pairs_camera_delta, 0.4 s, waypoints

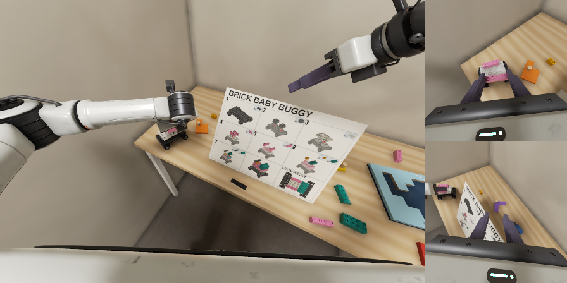R 249 -160 402, -25 2 97, 92 -30 24, 40. L -162 -66 587, -34 7 94, 85 -42 33, 62. Base. Head 2 51. Camera 537, 0 -63 -78

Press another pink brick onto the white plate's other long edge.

R: position x=+0 y=+0 z=+0 | L: position x=-18 y=-2 z=+15 rotation rx=+0.3 ry=-4.4 rz=-5.2 grip=-10 | base forward=+0 left=+0 turn_left=+0.0
